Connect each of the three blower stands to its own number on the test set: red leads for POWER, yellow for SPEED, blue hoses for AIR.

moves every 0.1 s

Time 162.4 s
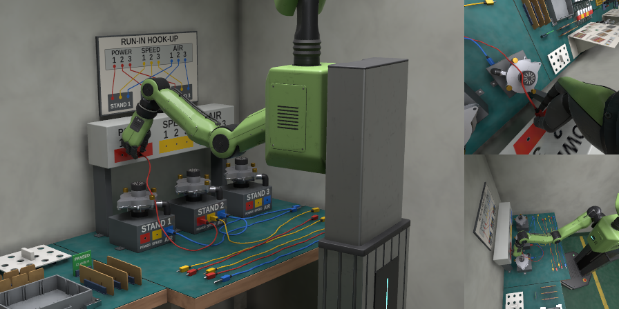C512 R427616799491572569443553437006t516532624i516562626m506544573r490540565e497599751

R499500501i500494500
Ri501494500m500500501
R499499501t500505499i501495498
Rt501516495i502486494m500500498r500500498
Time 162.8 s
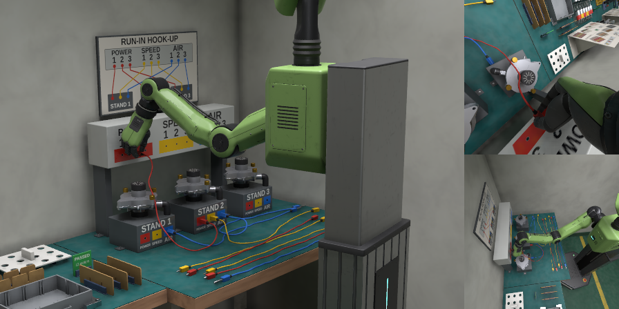C512 R426616799491572569443553437003t515532624i516557625m506544574r490540566e497598751

R500500501t502525491i504478489m500500497r500500497
Rt503527489i505476488m500500497r500500497
Ri505475488m500500497r500500497
R499500501500501500500t504530486i506471484m500500497r500500497
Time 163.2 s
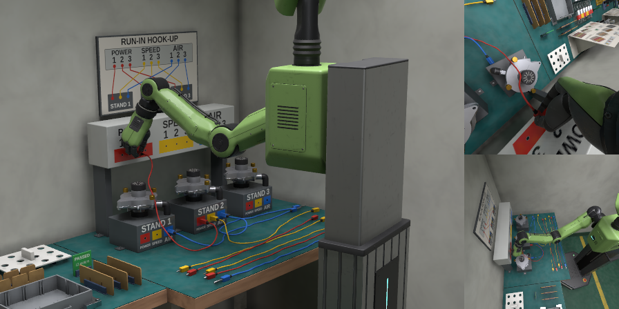C512 R426616799491572569443553437001t515534624i516556625m506544570r490540562e497598751

R497498503498505500500t505537481i508465479m500500497r500500497
R494497506496508499500t505538480i508464477m500500497r500500497
R494498507497506499500m500500497r500501497
R494498509m500500497r500501497
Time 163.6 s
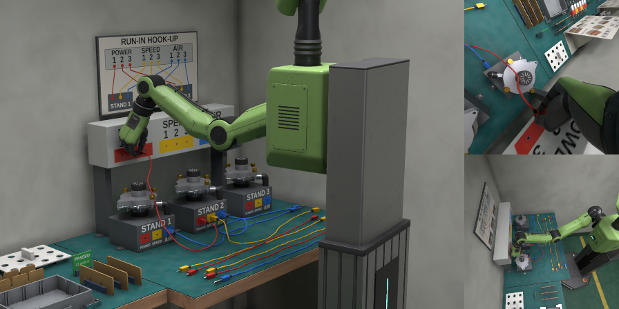C512 R426616800498575566439552440000t516535623i517556625m506544567r490541559e495594753

R494499510
R495500511501500501500t505538479m500500497r500501498
R494499511
R494499511
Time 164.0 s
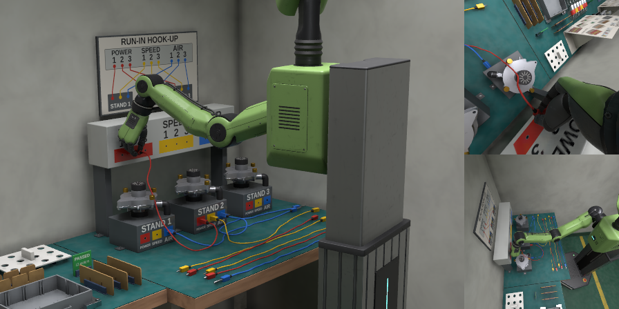C512 R425615800499575566439552440000t517536623i517557625m506544564r490542556e495592753

R494500513502500501500
R495502514
R495502513
R494501512
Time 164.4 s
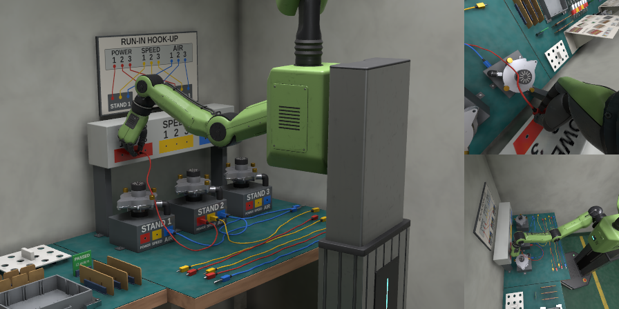C512 R425615801499575566440552440000t517537623i517558625m506544563r490542556e495591753

R496501509
R499501504500501502500
R500501502
R501501501
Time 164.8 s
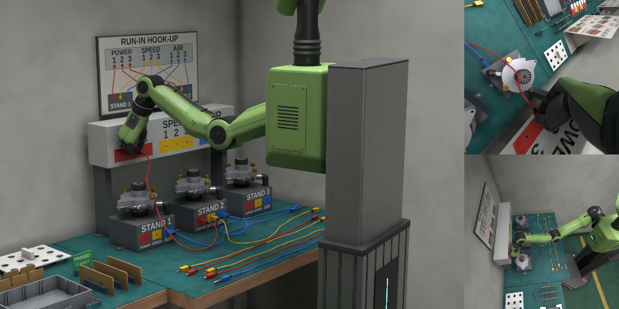C512 R425616801498575566439551440000t516537623i516558625m506544563r490542555e495593753

R500500500
hold
hold
R500500501500500500500t504528487i506470484r500501500
Rt501510496i502489496
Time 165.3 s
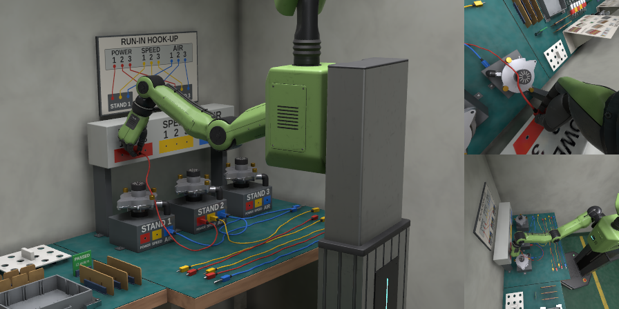C512 R425616800498575566439551440000t516536623i516558625m506544563r490543555e495594753

Rt500499500i500501500r500499500
Rt500498500i500502500r500499500
Rt500497500i500503500
Rt500497500
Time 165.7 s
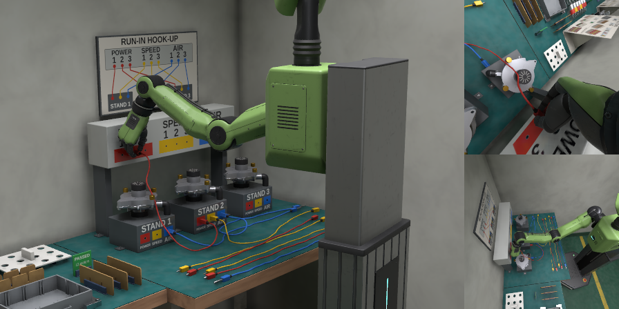C512 R425616800498575566439551440005t516533623i516561625m506544563r490542555e495594753

Ri499502500
Ri499501500
R501499500
R501497498501498501500
R501495495502496502500
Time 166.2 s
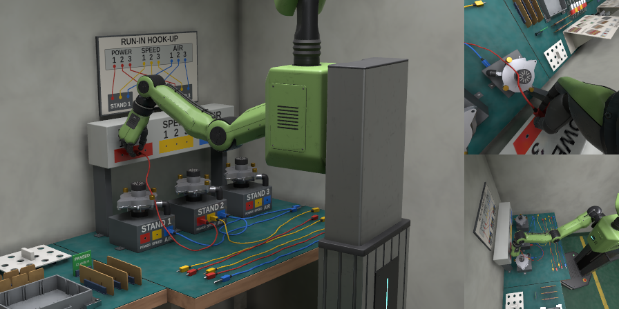C512 R425615800496574567439551440007t516532623i515563625m506544563r490542555e495594752

R503492490503494503500
R506489487504493504500t500499501m500500502r500499504
R510488484505493506500i500501500m500499507r500499506
R515489481506495509500t500499501r500499508
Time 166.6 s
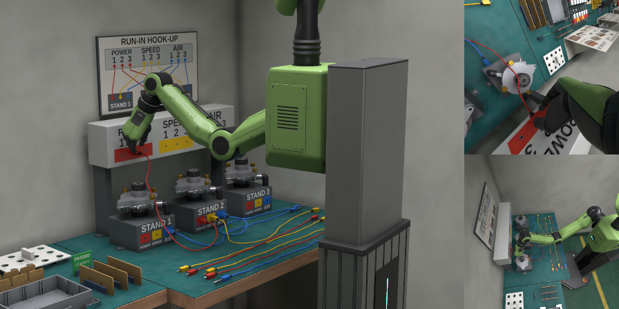C512 R427610795484569570441551437008t516531624i515563625m506544566r490541559e497602748

R518491482504501514500m500500503
R519493484502507517500t499499500m500500502r500500504
R517494488498512519500m500500502r500500502
R514495492494516519500
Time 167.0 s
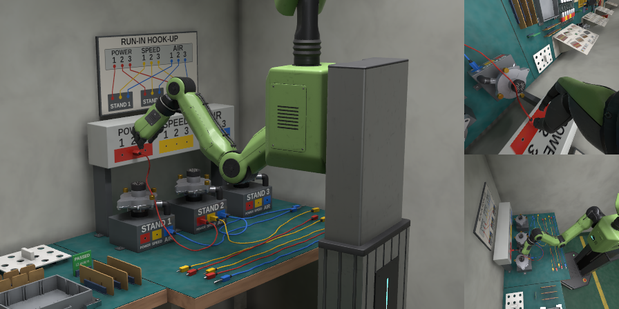C512 R435607788474562574425536444009t515530624i516564625m506543571r490540565e505616739

R511494495490517517500m500500502r500500501
R509494497487517515500m500500502
R508496497485518512500m500500502
R509498496482517508500m500501502
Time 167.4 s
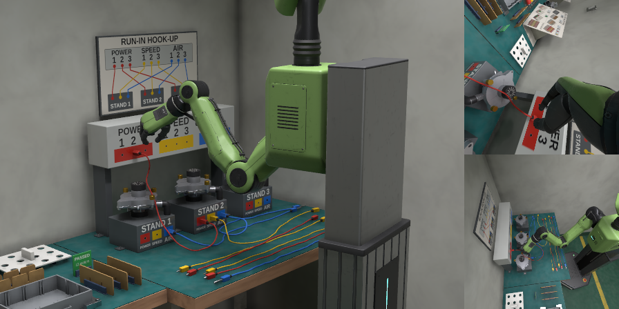C512 R439605786478571568407507463009t515530624i516564625m507543573r490540566e509621737

R512499494480517504500
R515500492479517500500
R520501490479517498500
R526502488480517497500
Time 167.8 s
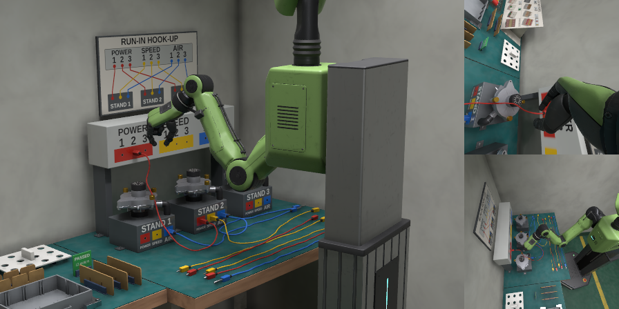C512 R447605781492588546401498487009t515530624i516564625m507544574r490540566e509619740

R534506487484518501500
R538511488487520505500
R534514493488521506500
R526515498489520505500
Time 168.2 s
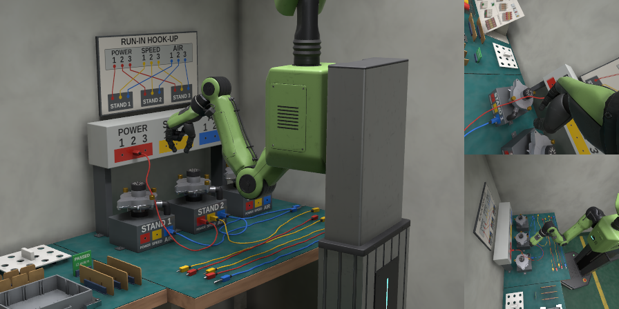C512 R462610776498596527402493518009t515530624i516564625m507544574r490540566e517626740

R519517503491517503500
R514517506493514500500
R510515507495509497500
R506512506497504496500
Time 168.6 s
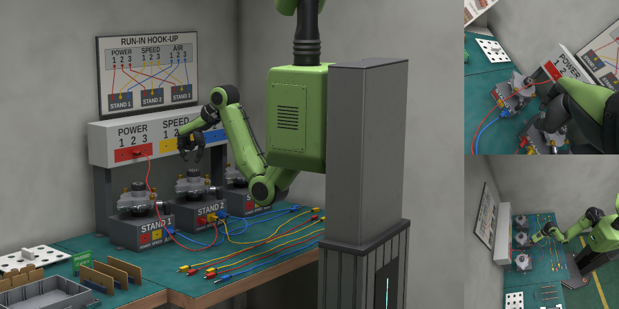C512 R469616777500599516408494538009t515530624i516564625m507544574r490540566e525630741

R503507504
hold
R500500500500500500500
hold
B499500499
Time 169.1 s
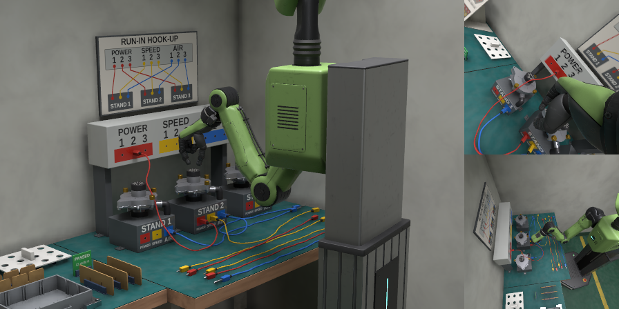C512 R470619778504599515408497540009t515530624i516564625m507544574r490540566e526630742

B492500490
B480500474
B468501456
R505497498 B459502444
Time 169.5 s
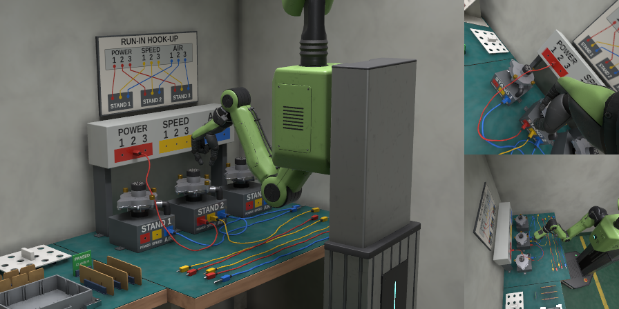C512 R484619780505599514412498547009t515530624i516564625m507544574r490540566e537630739

B456503440
B457502443
B464502454
B475501467
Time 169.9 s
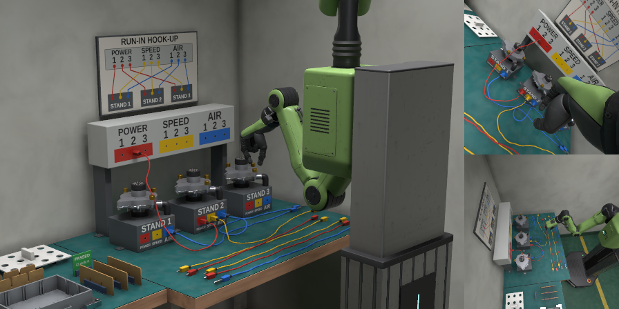C512 R515619778507599514420497560009t515530624i516564625m507544574r490540566e564630729

B489500486
R497502502 B498500503
B501500515
B501500524
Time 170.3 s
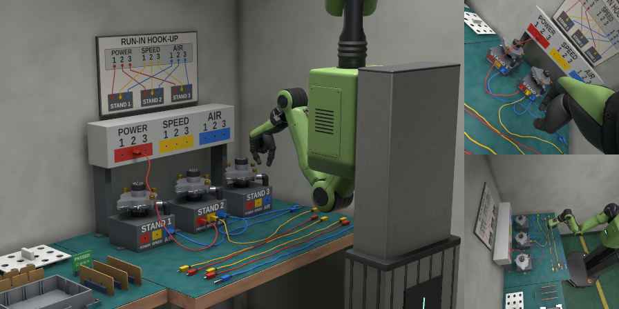C512 R521619777507599513421497562009t515530624i516564625m507544574r490540566e566631727

B501500533
R500499499 B500500541
B500500550
B500500557
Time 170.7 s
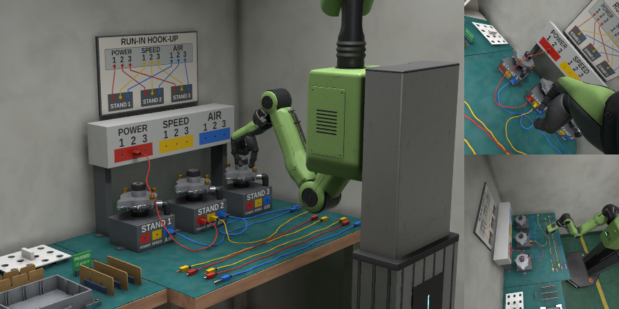C512 R508619770506599514416497553009t515530624i516564625m507544574r490540566e556630726

B500500564
B500500569
R500499499 B500500573
B500500576
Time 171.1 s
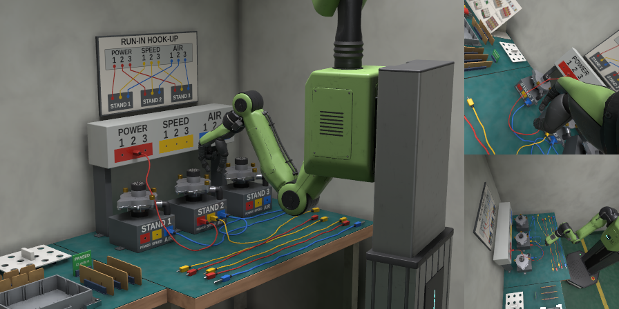C512 R483619752502599515405497533009t515530624i516564625m507544574r490540566e541630720

B500500579
B500500580
B500500578
B500500576
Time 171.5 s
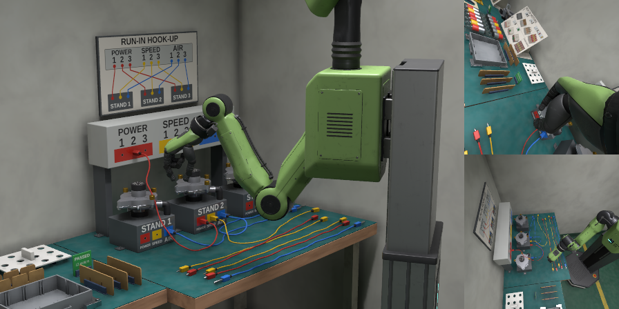C512 R463619730499599515401497512009t515530624i516564625m507544574r490540566e526630710

B500500574
B500500570
B500500564
B500500557
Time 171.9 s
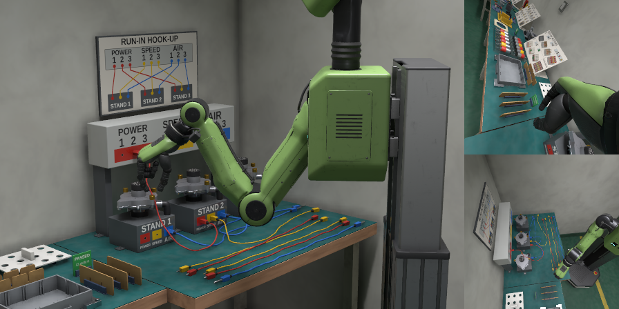C512 R448619700496599514401497487009t515530624i516564625m507544574r490540566e514630698

B500500550
B500500542
B500500533
B500500523
